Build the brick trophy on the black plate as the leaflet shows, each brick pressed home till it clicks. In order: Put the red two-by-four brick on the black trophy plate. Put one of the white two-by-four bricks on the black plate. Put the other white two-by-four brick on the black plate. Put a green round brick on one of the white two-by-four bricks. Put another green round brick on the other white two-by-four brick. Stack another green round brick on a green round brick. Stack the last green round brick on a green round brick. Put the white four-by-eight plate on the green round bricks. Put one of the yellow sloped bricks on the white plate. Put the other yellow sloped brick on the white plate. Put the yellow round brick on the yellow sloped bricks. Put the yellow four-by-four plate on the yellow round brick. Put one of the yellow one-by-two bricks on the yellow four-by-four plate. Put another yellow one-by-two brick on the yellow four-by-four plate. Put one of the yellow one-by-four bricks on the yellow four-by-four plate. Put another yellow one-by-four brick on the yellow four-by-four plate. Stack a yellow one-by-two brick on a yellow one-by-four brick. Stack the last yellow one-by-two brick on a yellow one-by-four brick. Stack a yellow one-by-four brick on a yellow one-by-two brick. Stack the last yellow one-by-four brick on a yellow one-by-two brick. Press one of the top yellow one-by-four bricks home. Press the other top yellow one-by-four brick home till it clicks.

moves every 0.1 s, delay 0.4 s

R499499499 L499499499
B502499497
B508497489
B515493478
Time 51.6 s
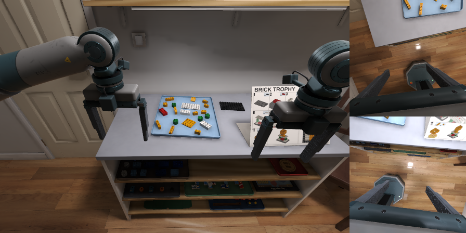C536 R573591320500600500600500494128e648537282 L459588339500600500600500494128e378542323 E503537

R502501501 B523489466
B530486456
B537483446
L502499499 B542479438
B546477432
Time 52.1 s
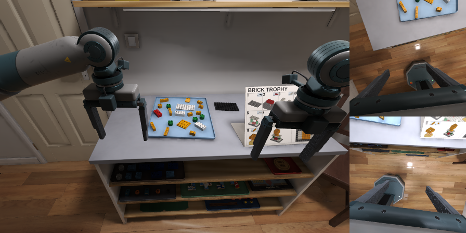C536 R573591320500600500600500494128e647537284 L459588339500600500600500494128e377542321 E503537

B549475427
B551474422
B552472420
B553472420
B552473422
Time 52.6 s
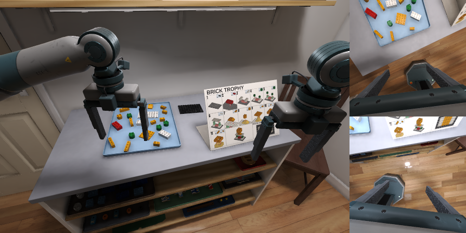C536 R573591320500600500600500494128e648537282 L459588339500600500600500494128e379542323 E503537

B550475425
B547477429
B543479435
B537481443
B531484453
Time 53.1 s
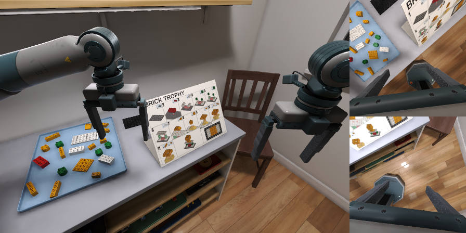C537 R573591320500600500600500494128e645537283 L459588339500600500600500494128e374542316 E503537

B525488463
B518492473
B511496484
hold
hold
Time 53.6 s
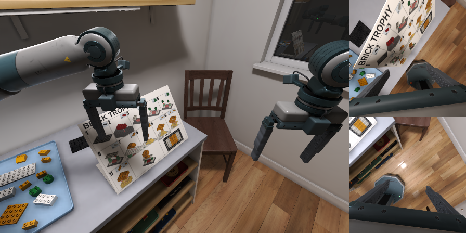C537 R573591319500600500600500494128e646537282 L458588338500600500600500494128e375542319 E503537

hold
hold
hold
hold
hold
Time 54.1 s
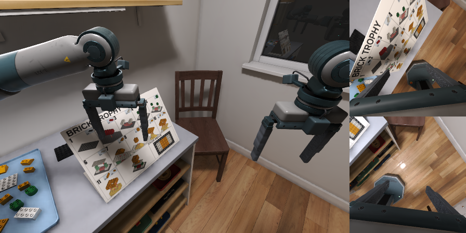C536 R573591320500600500600500494128e648537282 L459588339500600500600500494128e378542323 E503537

hold
hold
E512501
E536503
E569505
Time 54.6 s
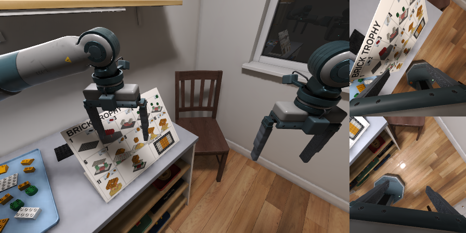C536 R573591320500600500600500494128e648537282 L459588339500600500600500494128e378542323 E503537

E602507
E628509
E643510
E646510
E637509
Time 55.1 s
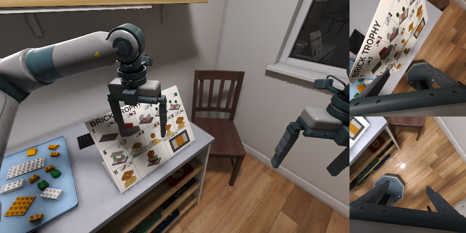C537 R592591300500600500596500471128e656536246 L485588345500600500596500471128e403541348 E516538

E615508
E584506
hold
hold
hold
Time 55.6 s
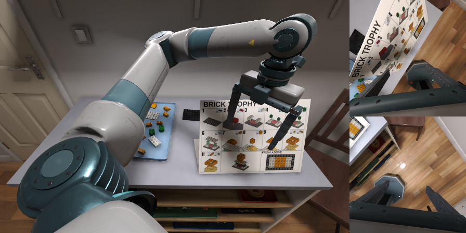C540 R616590218500600500552500414128e628535135 L567587323500600500552500415128e508540381 E558540

hold
hold
hold
hold
L492502505500495500460e490495505
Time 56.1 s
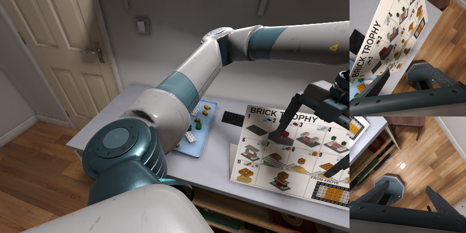C541 R613590199500600500537500407128e610535115 L582586311500600500537500407128e534540377 E568541

L483504512500490500460e477490511
L471507522500487500460e463494518
L460510529500486500460e452502523
L453513535500486500463
L449515539500486500500
L447515540500486500500
L446515540500485500500
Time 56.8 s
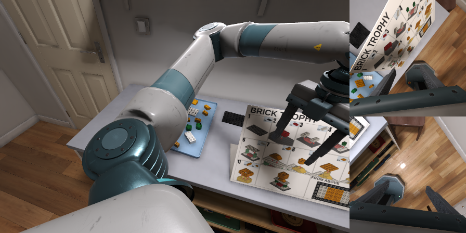C541 R613590199500600500537500407128e610535115 L574589317500600500549500413052e523538382 E568541

L446515540500485500500
L446515540500486501500
L446515540500486501500
L446515540500486501500
L447515540500486501500
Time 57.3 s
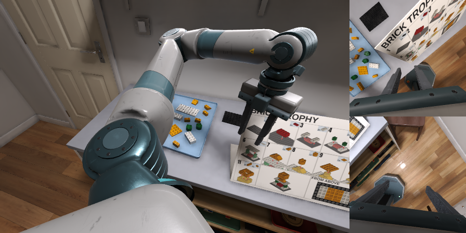C541 R613590199500600500537500407128e611535115 L555595332501600500565499424046e499544390 E568541

L447515540500486501500
L449515542501486500500
L450515543501485500500
L452514545501485500500
Re501501501 L453514547501485501500e440507472
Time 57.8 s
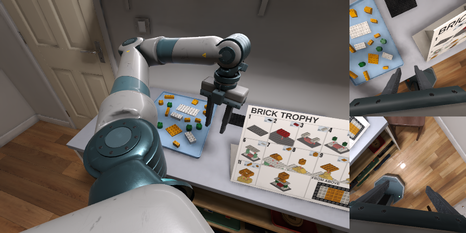C541 R613590199500600500537500407128e611535115 L533602350500600499579499439046e464551392 E568541

L455515549501486501500
L457515551501486500500
L459515552501486500500
L459515552501486500500e469501479
L460515552501486500500e475501482
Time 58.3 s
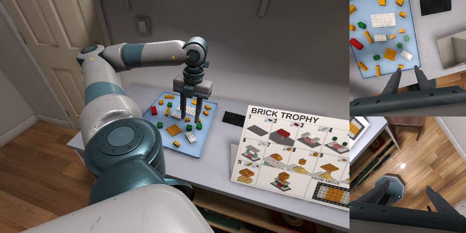C541 R613590199500600500537500407128e611535115 L512608369500600499591500458046e431554381 E568541

L460515553501486500500e480502485
L460514553501485500500e484501488
L460514553501485500500e489501491
Re501501501 L460515552501486501500e493501494
L460516552501486501500e496500496
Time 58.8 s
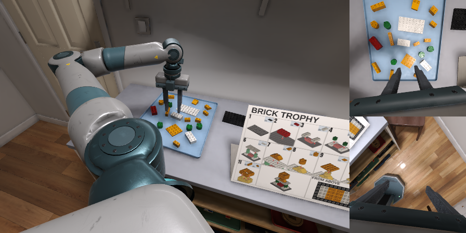C541 R613589199500600500537500407128e611535115 L494616394500600499598499479046e413555369 E568541

L462518550501486500500e499500499
L465520547501485500500e502501501
L472523537501486500500e504502503
L481523526502486501500e505502504
L490520514501489501500e504503503
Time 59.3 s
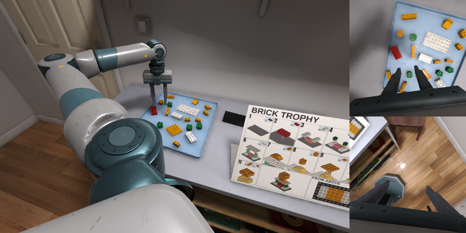C541 R614589199500600500537500407128e612536115 L477623417500600499600500501046e409556366 E568541

L496514506501492500500
L499507501501496500500
L500502500
hold
L500499499
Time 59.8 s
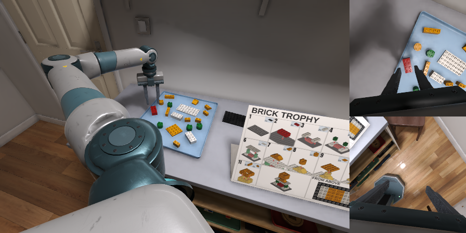C541 R614589199500600500537500407128e612536115 L469632428500600499598500518046e410556367 E568541

hold
hold
hold
hold
L500497498
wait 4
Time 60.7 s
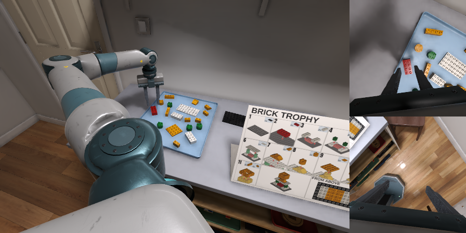C541 R614589199500600500537500407128e612536115 L469633429500600500598500520046e410557367 E568541

L499506498500499500500
L499514497
L499519497500498500500
L499519498
L499518499
L499517499
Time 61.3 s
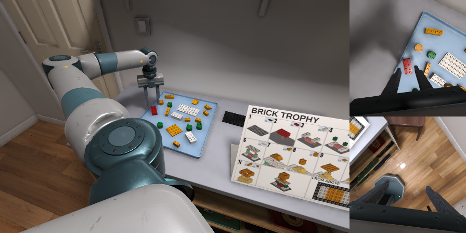C541 R614589199500600500537500407128e612536115 L469634428500600500598500521046e410557367 E568541

L499514499
L499510499
hold
L500501499
hold
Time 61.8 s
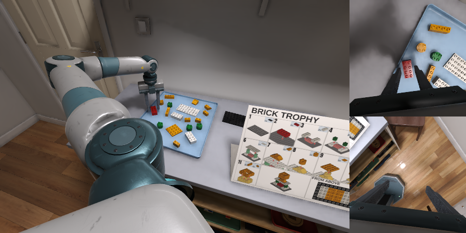C541 R614589199500600500537500407128e612536115 L469643428500600500597500522046e411557368 E568541

L500499499500500500460
L500499499500500500460
L500499499500500500460
L500498499500500500490
L499498499500500500490e499503499
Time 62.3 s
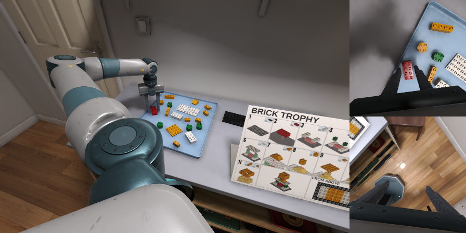C541 R614589199500600500537500407128e612536115 L468645428500600500597500522041e412557368 E568541

L499498499500500500490
hold
hold
L500499499
hold
hold
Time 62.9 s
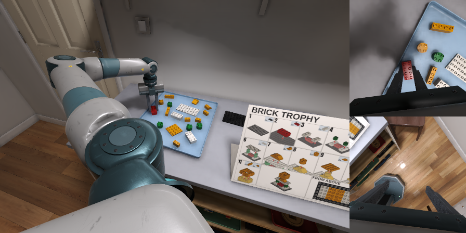C541 R614589199500600500537500407128e612535115 L468644428500600500597500522030e411557368 E568541

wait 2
L500489498501499500500
L502479498500498500500
L513472497500494500500
L528472495500490499500
L547479492500488500500e521500516
L560486490500487500500e531501523
L567492489500486500500e538501527
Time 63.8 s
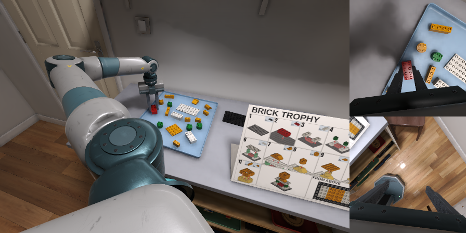C541 R614589199500600500537500407128e612535115 L469641428500600500597500524030e411556368 E568541

L569496488500486500500e542499527
L570497488500486499500e546499527
L571497488500487499500e549499526
L571498488500486499500
L570498488500486500500
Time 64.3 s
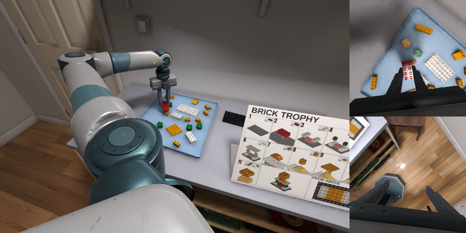C541 R614589199500600500537500407128e612536115 L491634424499600500591501542030e424556377 E568541

L570498488500486500500
L570498488500486500500
L570498488501487499500
L570498488501487499500
L570498488501487499500
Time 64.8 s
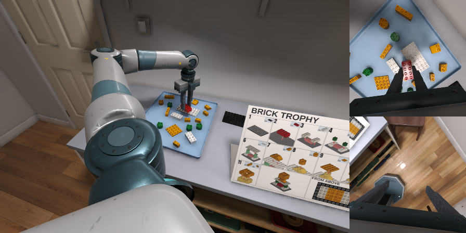C541 R613590199500600500537500407128e611536115 L518634420500600500582501558030e441556386 E568541

Re501502501 L570498488500486499500e567498507
L570497488500486499500
L570497489501486499500
L568500489501486500500
L565505489501486500500
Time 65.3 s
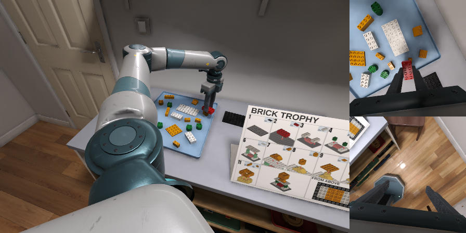C541 R613590199500600500537500407128e611536115 L551634415500600500567501574030e472556392 E568541

L554512490500486500500
L540517493501487499500
L522517496501490499500
L509513498501493499500
L501507499
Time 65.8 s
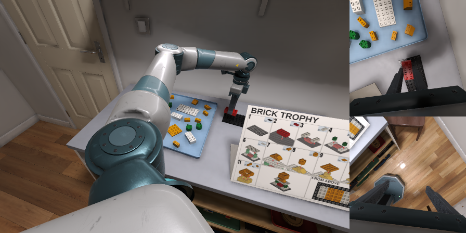C541 R613590199500600500537500407128e611536115 L580635410499600499550501587030e500557390 E568541

hold
L500500499
hold
hold
hold
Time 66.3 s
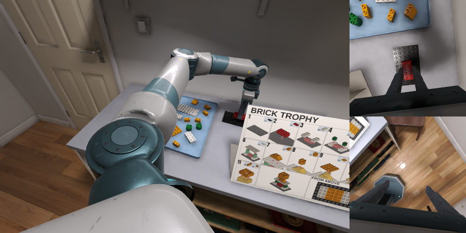C541 R613590199500600500537500407128e611536115 L588641409500600500539500592030e506559389 E568541

hold
L497501500500502500500
L496503500500504500500
L496504500
L497504500
L498503500
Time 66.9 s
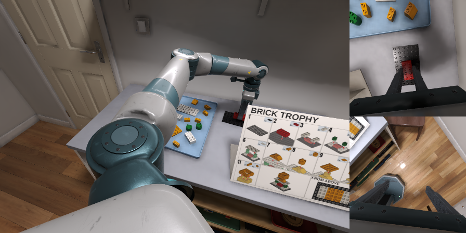C541 R613590199500600500537500407128e611536115 L588641408500600500539500592030e506559389 E568541

L499503499
L499504499
L499506499
L499509499
L499512499
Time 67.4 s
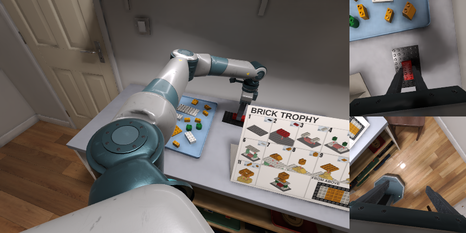C541 R613590199500600500537500407128e611536115 L587643409500600500542500591030e506560389 E568541

L499514499
L499515499
hold
hold
L499506500
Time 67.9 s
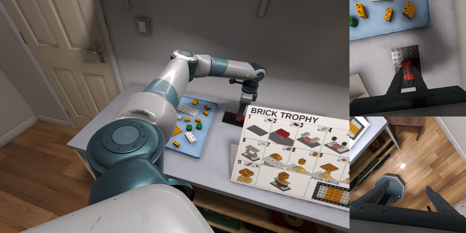C541 R613590199500600500537500407128e611536116 L588644409501600501542499591030e506561390 E568541

L499501500
L499500500
L499500499499500500510
L499500499499500500509
hold
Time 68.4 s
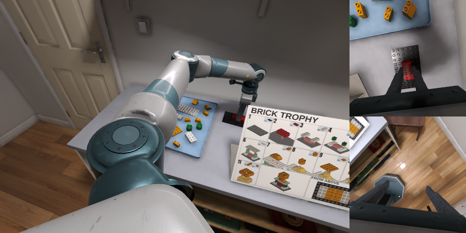C541 R613590199500600500537500407128e612536116 L588645410500600500542499591030e507561390 E568541

L499498499500500500500
L499496499e503495499
L499489499
L498480499
L491473495500495500500
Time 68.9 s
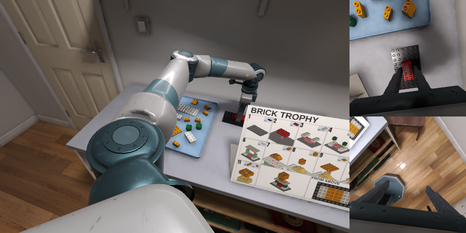C541 R613590199500600500537500407128e611536115 L588645409500600500542500591039e506561389 E568541

L480471489500490500500
L465475482500486500500
L452482475500485500500
L444489472500485500500
L440493470500485500535
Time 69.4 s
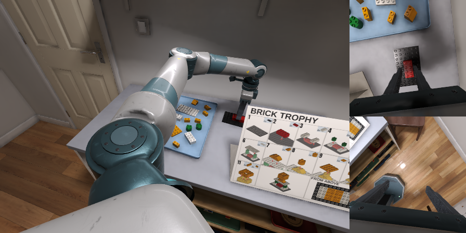C541 R613590199500600500537500407128e611536115 L586639408500600500540500592039e504558389 E568541

L439496469499485501500
L438497468499485501500
L438498468499485501500
L438498468499485501500
L438498468499485500500
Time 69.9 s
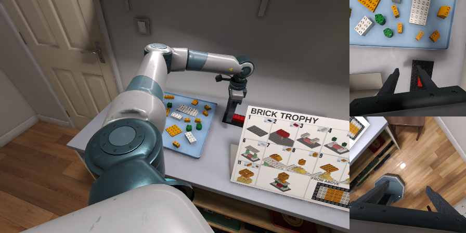C541 R613590199500600500537500407128e611536115 L563633397501600501516499599074e478556393 E568541

L439499468499485500500
L440501469499484500500
L444505471499484501500e450503482
Re499497500 L454511476499485501500e460505485
L467516482499486501500e473506488
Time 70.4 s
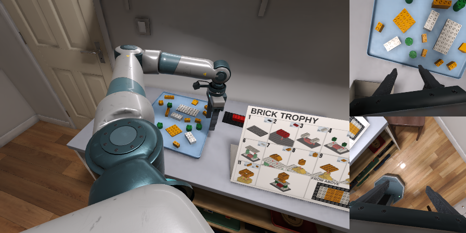C541 R613590199500600500537500407128e611536115 L539632385501600501496499600074e457556390 E568541

L481516489499488500500
L491513495499492501500
R500500499 L497508498
L499503499500498500500
hold
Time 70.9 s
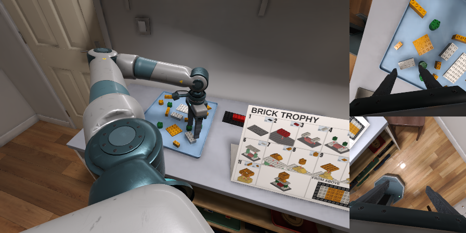C541 R613589199500600500537500407128e611535115 L519636375500600500473500596074e435557383 E568541

hold
hold
hold
L498500499500498500504
L497501498500495500500
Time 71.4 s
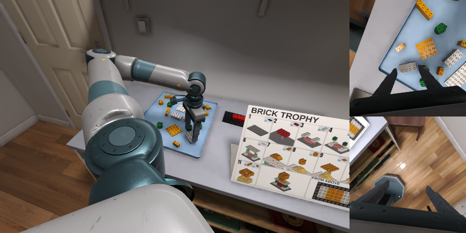C541 R613590199500600500537500407128e611535115 L518639375500600500469500595074e435557383 E568541

L496503498500494500500
L496506498500494500500
L497511498
L499514498500498500500
L500513499
L500509499
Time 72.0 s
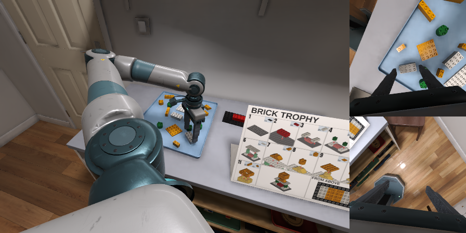C541 R613590199500600500537500407128e611535115 L517639375500600500464500593078e434557383 E568541

L499505499
hold
hold
L500499500500500500460
L500499500500500500460
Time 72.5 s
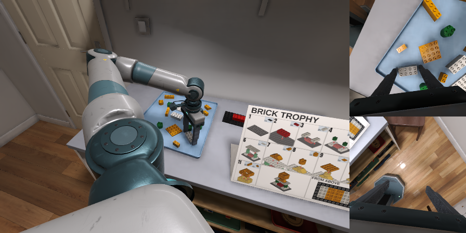C541 R613590199500600500537500407128e611535115 L517645374500600500461500592078e435557383 E568541

L500499499500500500460
L499499499500500500490
L499499499500500500490
L499499499500500500490
hold
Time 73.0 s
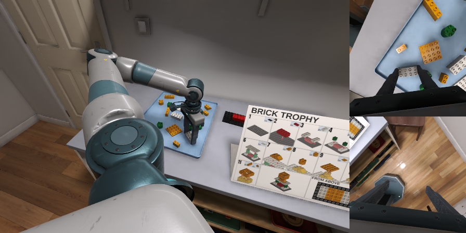C541 R613590199500600500537500407128e611535115 L517645374500600500461500592062e435557383 E568541

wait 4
L500489499
L501479501500502500500
L510471507500507500500
L521470514500513500500
L536475524501517500500
L547482532501518500500
L554488537501519500500
L556492539500519500500
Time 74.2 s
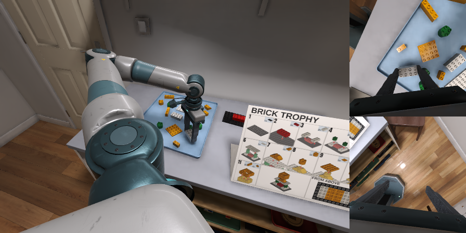C541 R613589199500600500537500407128e611535115 L519639376500600499465501594062e437556384 E568541

L557494539501519499500e557497515
L557495540501519499500e559496512
L557495540501519499500e560496510
L557495540501519499500e562497505
L556498540501519499500e563498502
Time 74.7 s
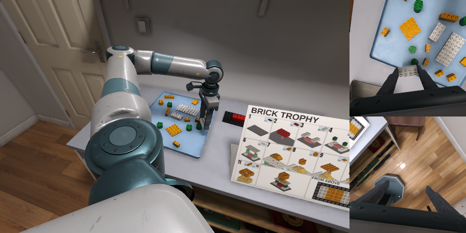C541 R613590199500600500537500407128e611535115 L537633388499600499489501599062e453556389 E568541

L554501538502518499500e562499499
L544509531502518499500
L532515523502518499500
L518516513501514499500
L507513506501510500500
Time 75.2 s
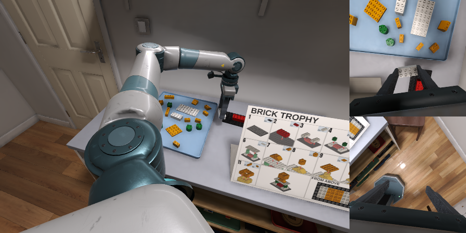C541 R613590199500600500537500407128e611535115 L562631405500600498518502598062e478555393 E568541

L501508501
hold
hold
hold
L500502499
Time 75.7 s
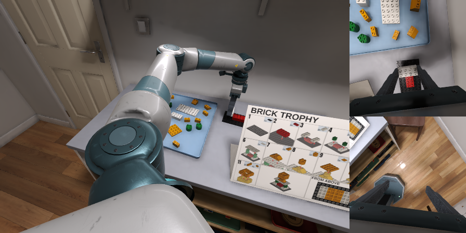C541 R613590199500600500537500407128e610535115 L575637415500600500541501591062e494557391 E568541

L500506499
L500509499
L500510499
L500509499
L501508499500500499500
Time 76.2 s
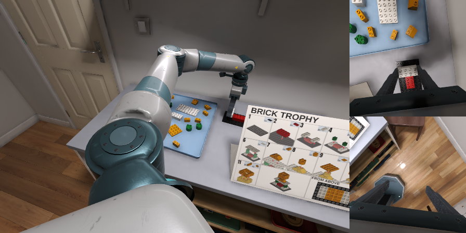C541 R613590199500600500537500407128e611535115 L575638415500600500542500591062e494557392 E568541

L500506499
L500504499
L499505499
L499506499
L499509499
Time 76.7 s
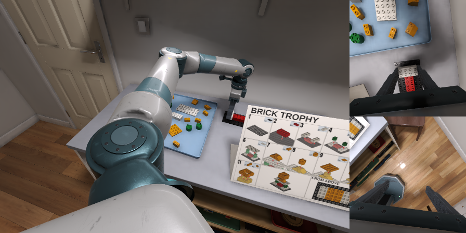C541 R613590199500600500537500407128e611535115 L576643414500600500542500591062e495559391 E568541

L499513499
L499514499
L499515499
hold
hold
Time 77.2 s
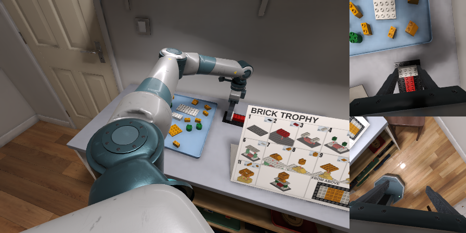C541 R613590199500600500537500407128e611535115 L576644415501600500541500591062e496560392 E568541

L499507499
L499501499
L499500499
L499500499500500500510
L499500499500500500509
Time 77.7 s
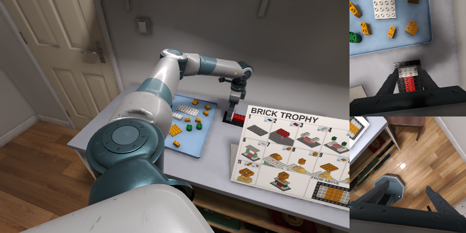C541 R614590199500600500537500407128e611535116 L577645415500600500541500591062e497560392 E568541

L499497499
L499488499
L498480499500501500500
L494475499500508500500
L489475499500515500500
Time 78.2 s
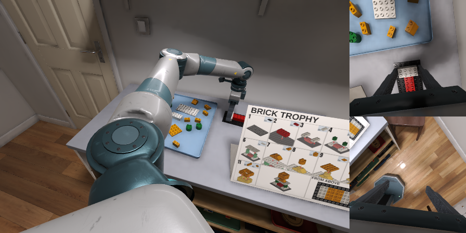C541 R613590199500600500537500407128e611535115 L576645414500600500541500591071e495560391 E568541

L480478499500520500500
L472483499500522500500
L464488499500523500500
L459491499500523500497
L456494498500523500500
